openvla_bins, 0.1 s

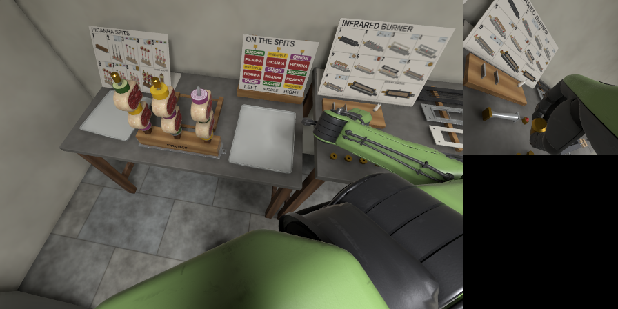R 396 -71 669, 47 43 77, 65 -76 3, 17, tips 14 30 124, 24 61 125, 6 62 125, -10 43 56. Base. Camera 834, 0 -50 -87

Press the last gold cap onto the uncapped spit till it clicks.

116 127 133 126 120 132 5 128 128 128 128 128 128 128 128 128 128 128 128 128 128 128
